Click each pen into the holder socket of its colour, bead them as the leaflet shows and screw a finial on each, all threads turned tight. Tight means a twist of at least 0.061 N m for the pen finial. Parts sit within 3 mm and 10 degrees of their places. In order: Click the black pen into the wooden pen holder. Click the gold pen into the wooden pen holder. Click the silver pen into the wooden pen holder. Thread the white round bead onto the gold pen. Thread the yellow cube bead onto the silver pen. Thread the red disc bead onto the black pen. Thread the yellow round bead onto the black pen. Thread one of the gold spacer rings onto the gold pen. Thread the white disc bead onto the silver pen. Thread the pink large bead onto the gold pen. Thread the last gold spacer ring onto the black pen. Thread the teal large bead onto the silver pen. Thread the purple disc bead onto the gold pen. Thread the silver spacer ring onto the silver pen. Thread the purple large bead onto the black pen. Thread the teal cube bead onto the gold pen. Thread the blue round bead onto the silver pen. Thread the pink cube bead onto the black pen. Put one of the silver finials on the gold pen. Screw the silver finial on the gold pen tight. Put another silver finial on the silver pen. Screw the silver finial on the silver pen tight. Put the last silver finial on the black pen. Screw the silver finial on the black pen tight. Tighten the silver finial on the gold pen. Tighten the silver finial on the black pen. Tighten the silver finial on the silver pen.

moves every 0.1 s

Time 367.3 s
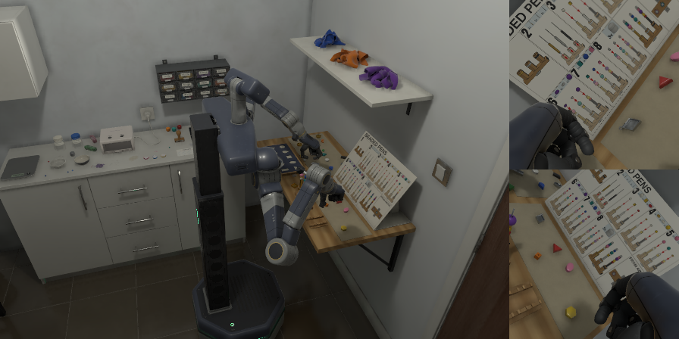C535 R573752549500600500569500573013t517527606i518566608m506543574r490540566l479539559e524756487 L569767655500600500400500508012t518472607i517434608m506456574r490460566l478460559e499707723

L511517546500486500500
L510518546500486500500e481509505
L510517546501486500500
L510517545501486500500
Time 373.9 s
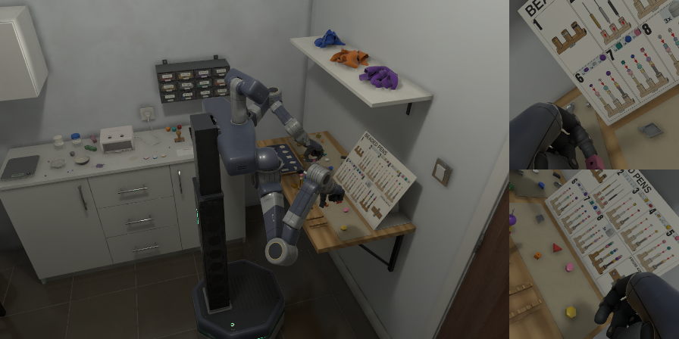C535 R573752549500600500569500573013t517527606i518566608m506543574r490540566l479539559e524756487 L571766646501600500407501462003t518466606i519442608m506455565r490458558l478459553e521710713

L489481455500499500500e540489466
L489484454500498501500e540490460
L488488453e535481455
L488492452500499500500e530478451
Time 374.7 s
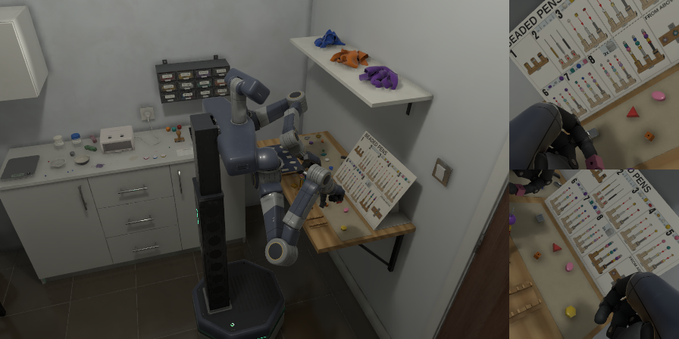C535 R573752549500600500569500573013t517527606i518566608m506543574r490540566l479539559e524756487 L563759607500600501409500459003t518466606i519442608m506455565r490458558l478459553e548699674

L495504485e502491481
L497503494
L498501499
hold
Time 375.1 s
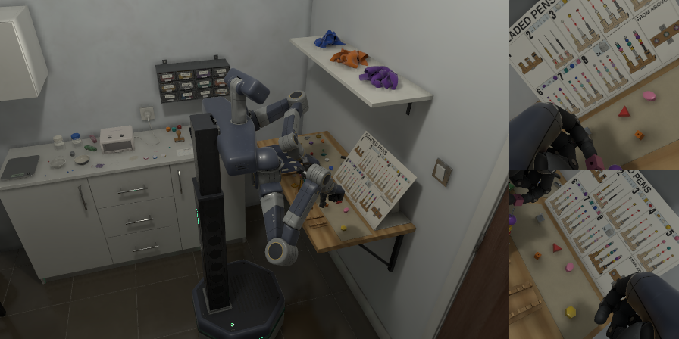C535 R573752549500600500569500573013t517527606i518566608m506543574r490540566l479539559e524756487 L562760604500600500409500459003t518466606i519442608m506455565r490458558l478459553e549696669

hold
hold
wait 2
L499500502
hold
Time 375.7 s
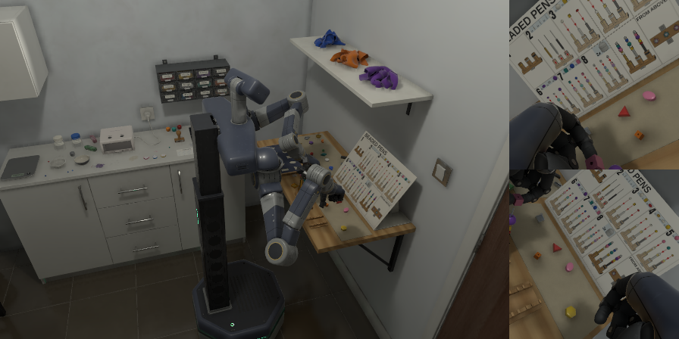C535 R573752549500600500569500573013t517527606i518566608m506543574r490540566l479539559e524756487 L562760605500600500409500459003t518466606i519442608m506455565r490458558l478459553e549697669

hold
hold
L499501502
L499503502
L499504502
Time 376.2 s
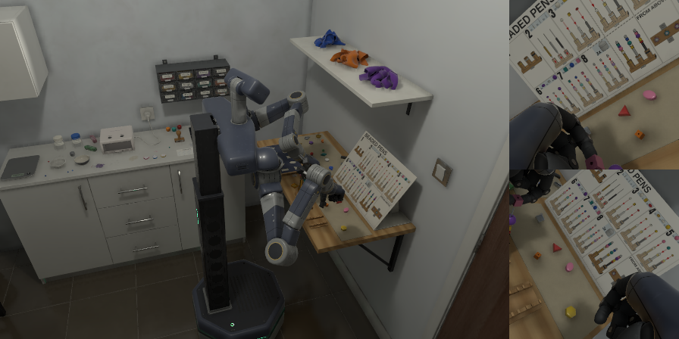C535 R573752549500600500569500573013t517527606i518566608m506543574r490540566l479539559e524756487 L562761605500600500409500459003t518466606i519442608m506455565r490458558l478459553e549697670

L499504501
L499504501500499500500
L498505501
L498504501
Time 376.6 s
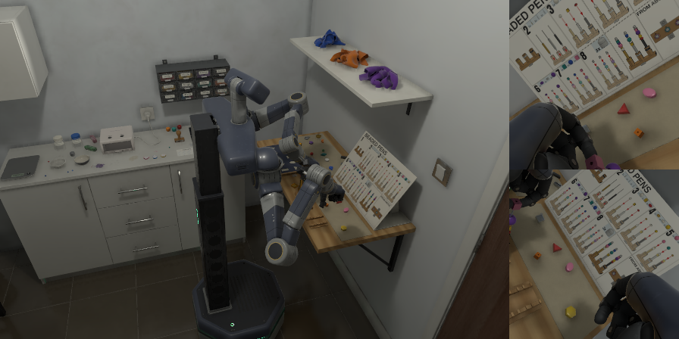C535 R573752549500600500569500573013t517527606i518566608m506543574r490540566l479539559e524756487 L562763605500600500409500458003t518466606i519442608m506455565r490458558l478459553e550698669

L499503500
L499503500
L499504501
L498505501
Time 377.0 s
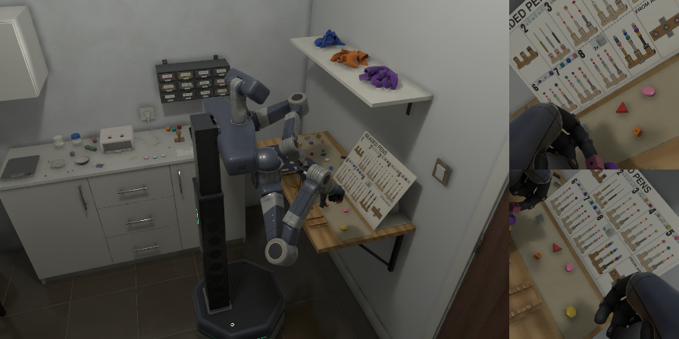C535 R573752549500600500569500573013t517527606i518566608m506543574r490540566l479539559e524756487 L562765605500600500409500458003t518466606i519442608m506455565r490458558l478459553e550699669

L498506501
L498506501
L499506501
hold
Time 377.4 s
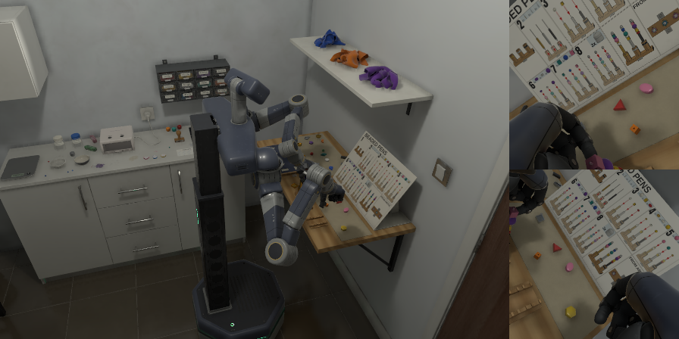C535 R573752549500600500569500573013t517527606i518566608m506543574r490540566l479539559e524756487 L562768605500600500409500458003t518466606i519442608m506455565r490458558l478459553e550701669

hold
hold
Lt501499500i500502499
Lt500500499i500501500
Lt500502500i500498500
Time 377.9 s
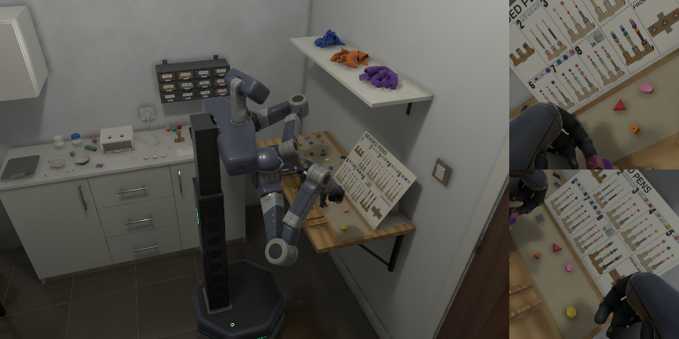C535 R573752549500600500569500573013t517527606i518566608m506543574r490540566l479539559e524756487 L562768605500600500409500458003t518467607i519442608m506455565r490458558l478459553e551701669

Lt500503501i500497500
Lt500504501i500496500
Lt499505500i499494500m500501502r500500502l500500502
Lt500502499m500501505l501502503
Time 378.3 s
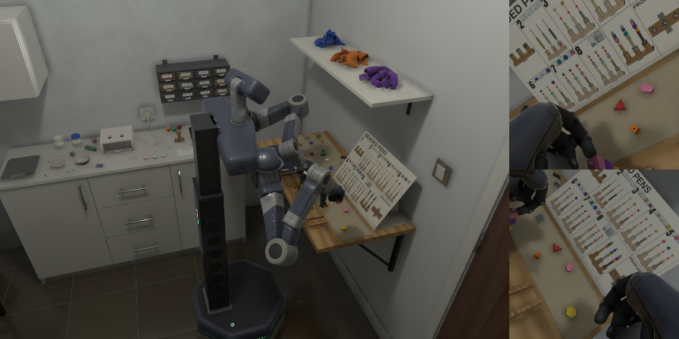C535 R573752549500600500569500573013t517527606i518566608m506543574r490540566l479539559e524756487 L562768605500600500409500458010t518471607i519438608m506456565r490458558l478459553e550701669

Lm500501507r500503504l501502503
Lm500500506r500502504l501501503
Lt500499500m500500504r500501504l500500502
Lr500499503l500500502
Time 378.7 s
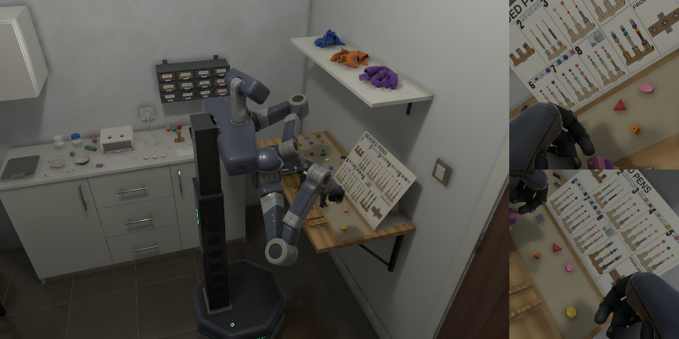C535 R573752549500600500569500573013t517527606i518566608m506543574r490540566l479539559e524756487 L562768605500600500409500458011t518472606i518435608m506456573r490460563l479461557e550701669

Lm500500501r500500502l500500502
Lm500500501r500500502
hold
hold
L498492501
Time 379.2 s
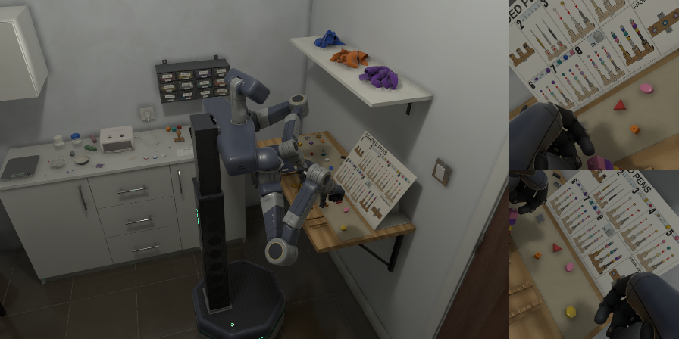C535 R573752549500600500569500573013t517527606i518566608m506543574r490540566l479539559e524756487 L562768605500600500409500458011t518471606i518435608m506457574r490460566l479461559e551701669

L499484503500501500500e496490506
L500483515500504500500e490486521
L501486530500508500500
L502492543500511500500
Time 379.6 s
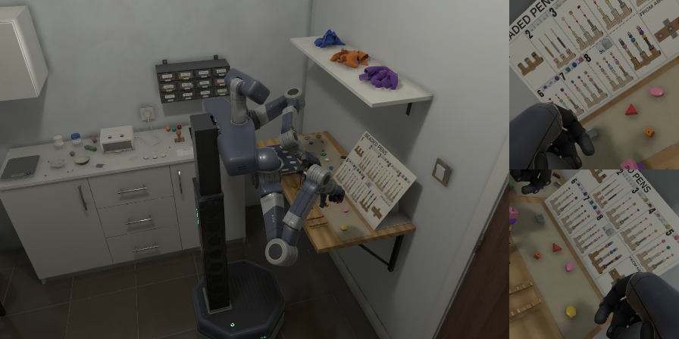C535 R573752548500600500569500573013t517527606i518566608m506543574r490540566l479539559e524756487 L563761614500600500406500466011t518471606i518435608m506457574r490460566l479461559e546696678

L503499550500513500500e464501565
L503505551500515500500e454505567
L503508551500516499500e444509564
L502511550500517499500e436517558
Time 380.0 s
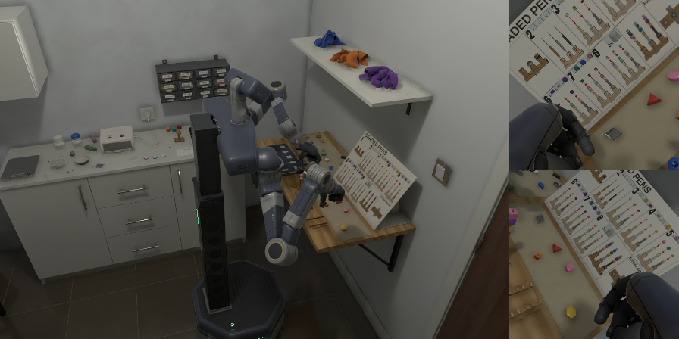C535 R573752549500600500569500573013t517527606i518566608m506543574r490540566l479539559e523756487 L565764636500600500401500489011t518471606i518435608m506457574r490460566l479461559e526698706

L502513549500518500500e432533551
L503515548500518500500e430535541
L504516548500517500500e432522528
L503516548500517500500e439514516
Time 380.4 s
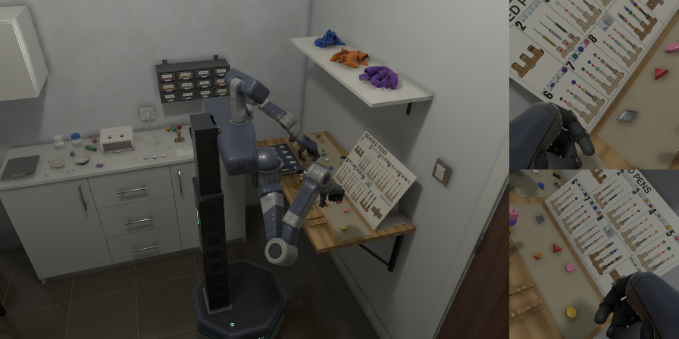C535 R573752549500600500569500573013t517527606i518566608m506543574r490540566l479539559e524756487 L566771657499600500401499516011t518471606i518435608m506457574r490460566l479461559e497710724

L503516547500518499500e447511509
L503517547500518499500
L503517547500518499500
L503516548501518500500
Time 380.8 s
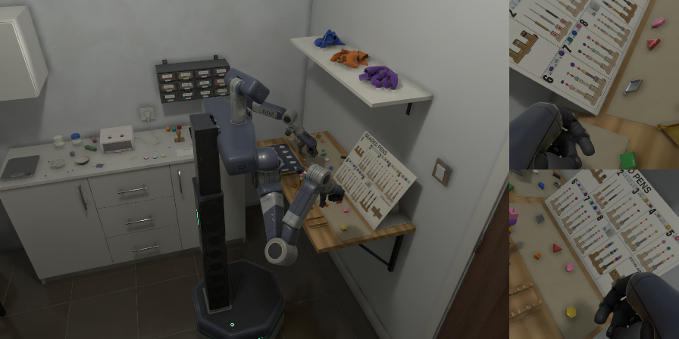C535 R573752549500600500569500573013t517527606i518566608m506543574r490540566l479539559e524756487 L568778678500600499409500541011t518471606i518435608m506457574r490460566l479461559e477716726

L503517549501517500500
L504517548500517500500
L503517546500516499500
L502519540501513499500e506519498
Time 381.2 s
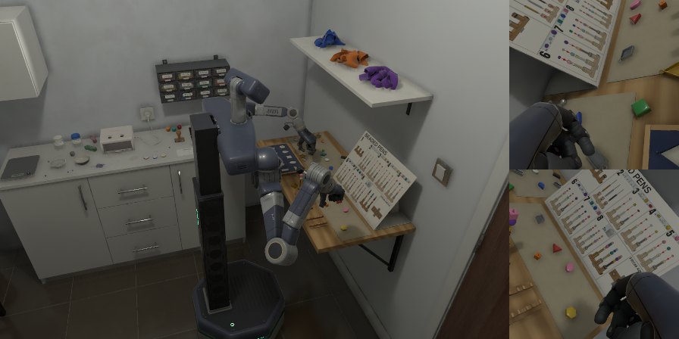C535 R573752549500600500569500573013t517527606i518566608m506543574r490540566l479539559e524756487 L570786699500600499421501561011t518471606i518435608m506457574r490460566l479461559e474729725

L502521532501510500500e509514498
L501520519501506500500e508512498
L500517507
L499510501
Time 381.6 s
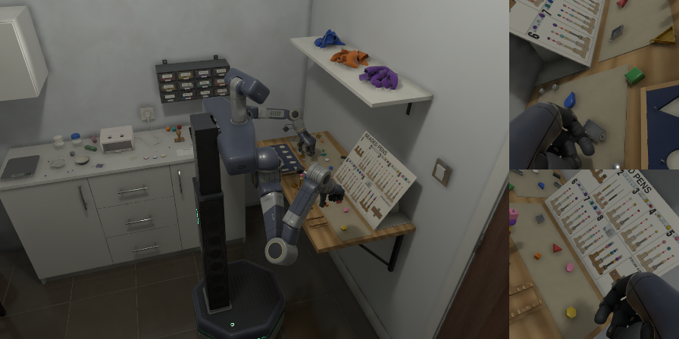C535 R573752549500600500569500573013t517527606i518566608m506543574r490540566l479539559e523756487 L570794706500600499426501567011t518471606i518435608m506457574r490460566l479461559e476735724

hold
hold
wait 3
L500499499
hold
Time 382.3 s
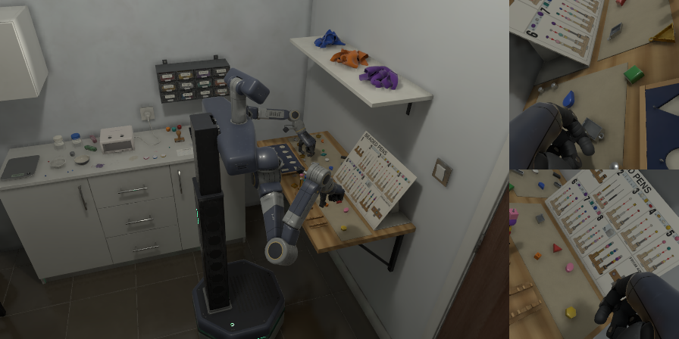C535 R573752549500600500569500573013t517527606i518566608m506543574r490540566l479539559e524756487 L570795706500600500426500567011t518471606i518435608m506457574r490460566l479461559e476735724

hold
hold
L498501499
L498504498
L497509497500501500500
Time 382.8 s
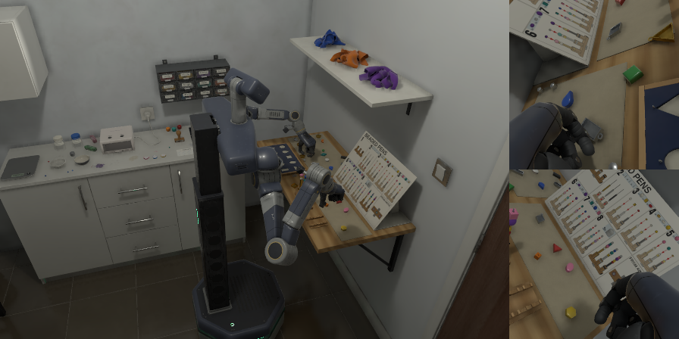C535 R573752549500600500569500573013t517527606i518566608m506543574r490540566l479539559e524756487 L570796706500600500426500567011t518471606i518435608m506457574r490460566l479461559e476736724

L497511497
L498512498
L498512498
L498510499
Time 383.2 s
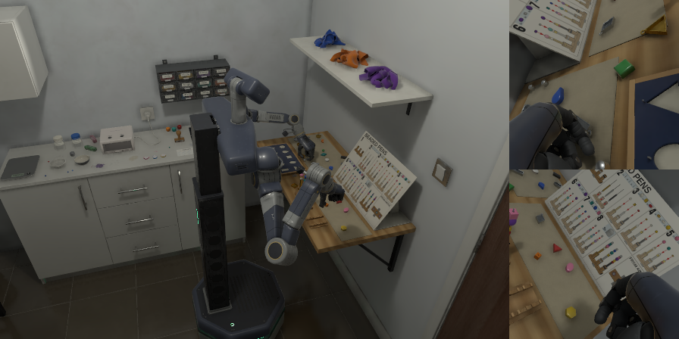C535 R573752549500600500569500573013t517527606i518566608m506543574r490540566l479539559e524756487 L569801705500600500426500567011t518471606i518435608m506457574r490460566l479461559e476739723

L499507500
hold
hold
L499499499
hold
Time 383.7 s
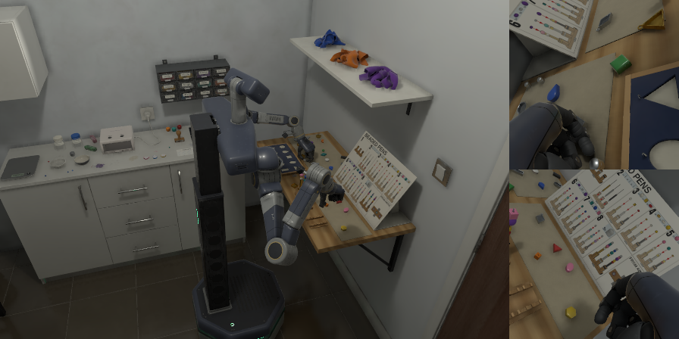C535 R573752549500600500569500573013t517527606i518566608m506543574r490540566l479539559e524756487 L569803705500600500426500567011t518471606i518435608m506457574r490460566l479461559e476740723

Lt500496500i500505500
Lt500495500
Li501506500
Li501506500
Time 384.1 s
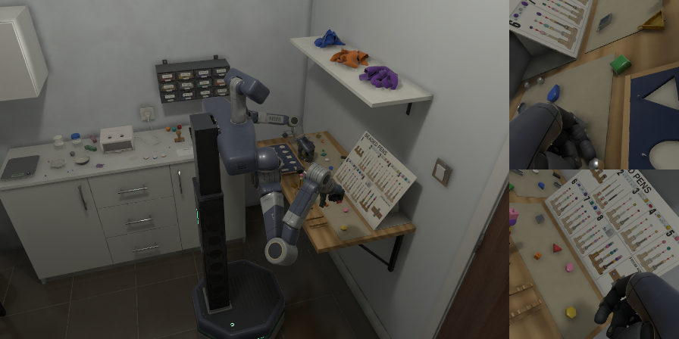C535 R573752549500600500569500573013t517527606i518566608m506543574r490540566l479539559e524756487 L569803705500600500426500567003t518467607i518440608m506457574r490460566l479461559e476740723

Li501506500
Lt500498500i501506500
Lt500501499i500502498
Lt500498498i500502497m500500497r500500497l500499498
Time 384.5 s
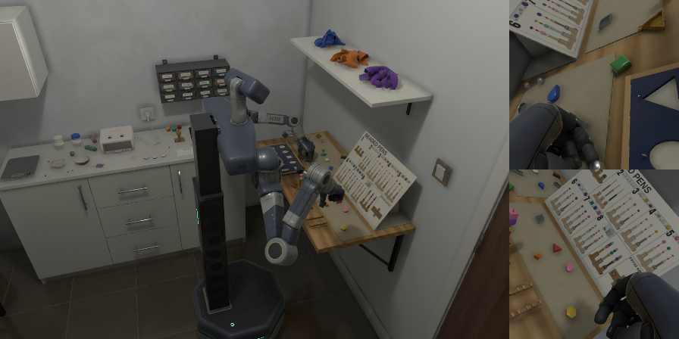C535 R573752549500600500569500573013t517527606i518566608m506543574r490540566l479539559e524756487 L569803705500600500426500567002t518467607i519444608m506457574r490460566l479461559e476740723

Ll501500497
Lt501495498i501504499m500500497r500500497
Lm500500497r500500497l501500498
Lt500499499i500504499m500500497r500500497l500500498
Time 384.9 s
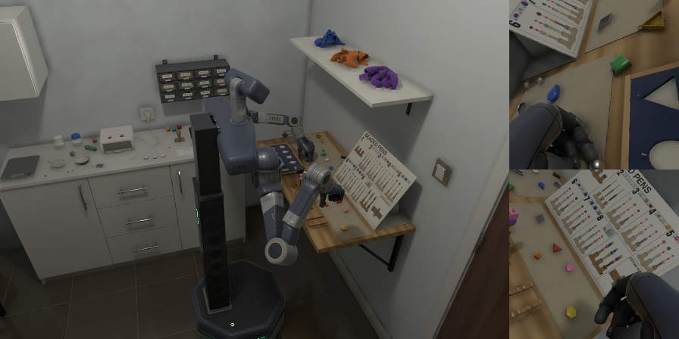C535 R573752549500600500569500573013t517527606i518566608m506543574r490540566l479539559e524756487 L569803705500600500426500567001t518466606i519444608m507456570r490460562l479461556e476740723

Lt500499500m500500497r500499498l500499498
hold
hold
hold
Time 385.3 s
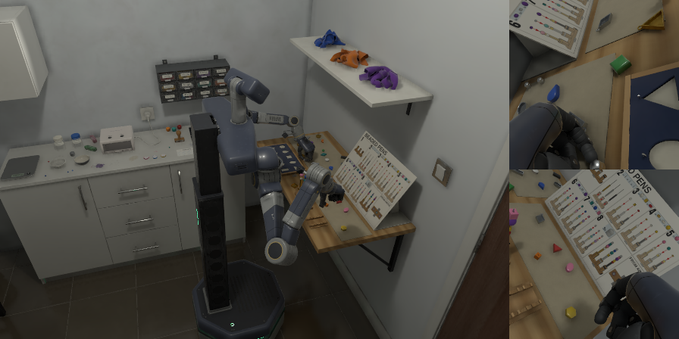C535 R573752549500600500569500573013t517527606i518566608m506543574r490540566l479539559e524756487 L569803705500600500426500567001t518466606i518444608m507456568r490459560l479460554e476740723

L499492499e503491503
L499483498e501487504
L497476489501499500500
L495472478500497500500
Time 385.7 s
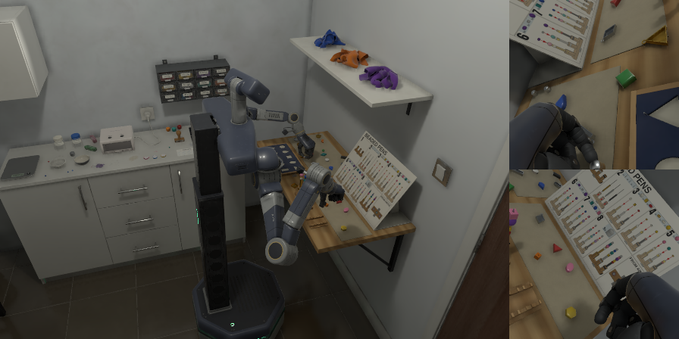C535 R573752549500600500569500573013t517527606i518566608m506543574r490540566l479539559e524756487 L569795701500600500425500567001t518466606i518444608m507456568r490459560l479460554e475736724

L494473466500496500500
L492476458500495500500e497480503
L491478454500495500500e501477503
L491478453500494500500e504475503
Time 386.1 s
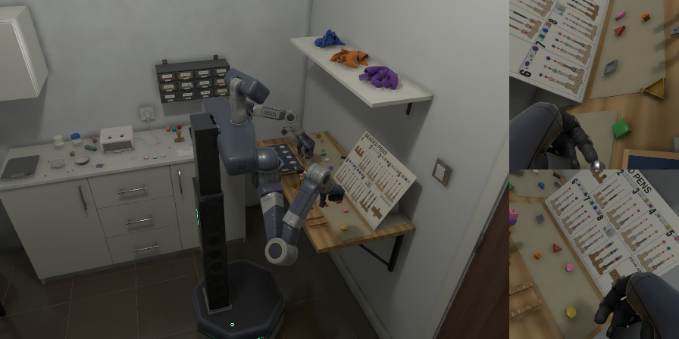C535 R573752549500600500569500573013t517527606i518566608m506543574r490540566l479539559e524756487 L566784683500600501421500561001t518466606i518444608m507456568r490459560l479460554e474727726

L491478453499494500500e509475502
L491477454499494500500t500498498
L492477454499494500500t500497498i501504498r499500499
L491478453499493500500m500499499r499499499
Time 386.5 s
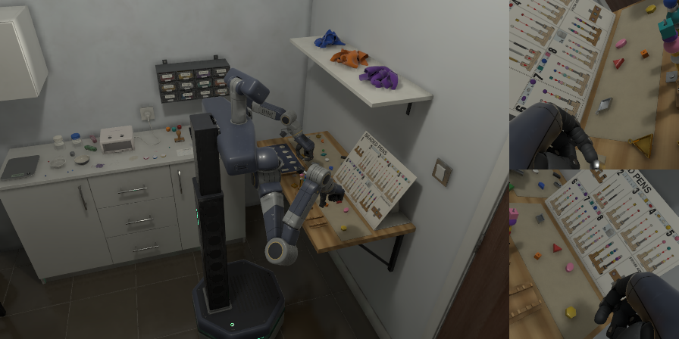C535 R573752549500600500569500573013t517527606i518566608m506543574r490540566l479539559e524756487 L562775663500600500415500553001t518466606i519444608m507456568r490459560l479460554e479716726

L491478453500493500500m500499498r500499498l500499499
L491478454500494500500e537477493
L491478454499494500500t500498499e542486490
L492478454499494500500e548496488
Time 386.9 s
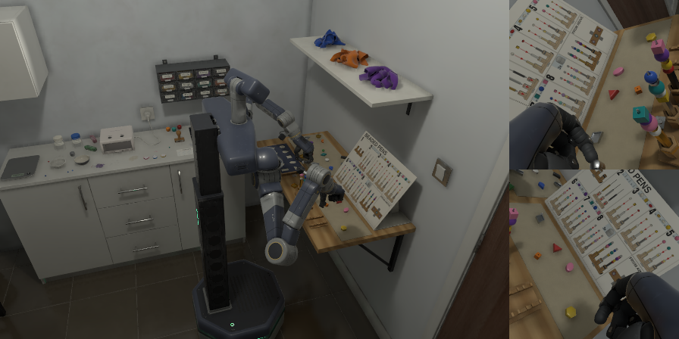C535 R573752549500600500569500573013t517527606i518566608m506543574r490540566l479539559e524756487 L559765642500600500411500545001t518466606i519444608m507455566r490458559l479459553e495707724

L492479458499495500500
L493482464499496500500e544493480
L494490474500497500500e535501484
L495497483e524506489
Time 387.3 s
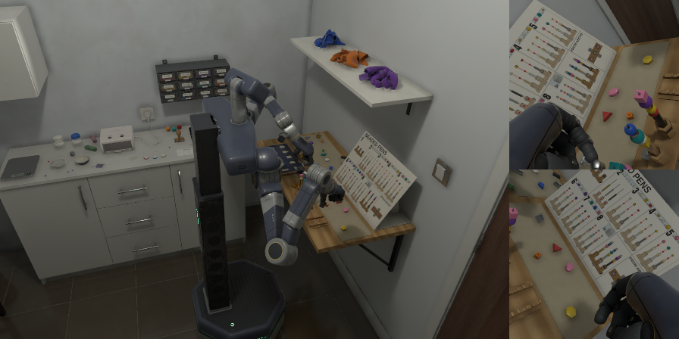C535 R573752549500600500569500573013t517527606i518566608m506543574r490540566l479539559e524756487 L557759628500600500409500540001t518466606i519444608m507455566r490458559l479459553e514705717

L497500492e512505494
Lt500499499m500500501
Lr500500501l500501501
Lm500501502
Lt500499500
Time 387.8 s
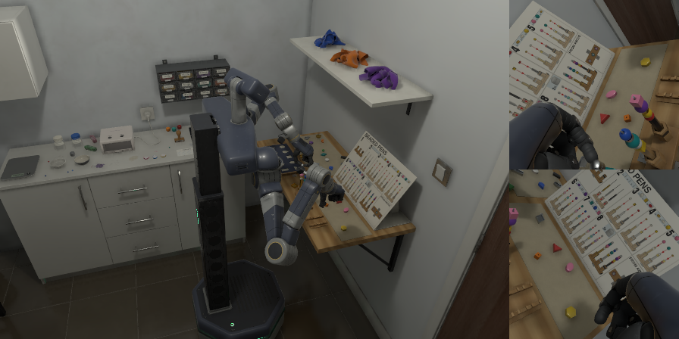C535 R573752549500600500569500573013t517527606i518566608m506543574r490540566l479539559e523756487 L556759627500600500409500540001t518466606i519444608m507456567r490458559l478460554e517706715

L499500500500499500500
L499501501
L500503503
L500505503
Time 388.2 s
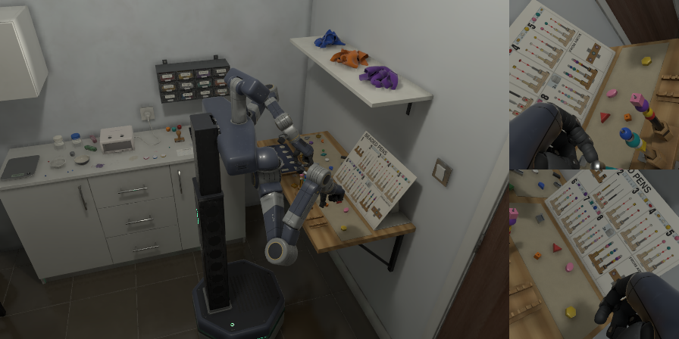C535 R573752549500600500569500573013t517527606i518566608m506543574r490540566l479539559e523756487 L557760627500600500408500540001t518466607i519444608m507457568r490458560l478460554e516707716

L499504501
L499504500
L499505500
L499504500
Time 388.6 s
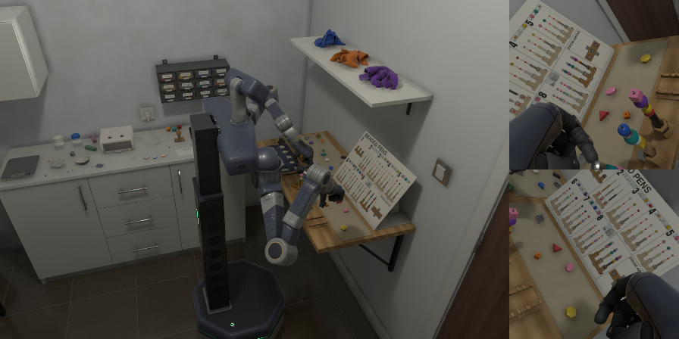C535 R573752549500600500569500573013t517527606i518566608m506543574r490540566l479539559e523756487 L557762628500600500408500540001t518466607i519444608m507457568r490458560l478460554e517708716

L499503500
L498503501
L498503501
L499502500
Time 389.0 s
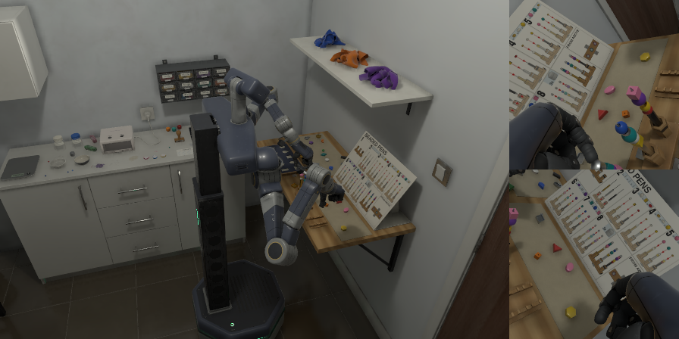C535 R573752549500600500569500573013t517527606i518566608m506543574r490540566l479539559e523756487 L557763628500600500408500540001t518467607i519444608m507457568r490458560l478460554e517709716

L499502500
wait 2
Lt500496498m500500501
Lt500500499i500498499m500500502r500500502l500500501
Lt500502500i500495500m500500503l500500502
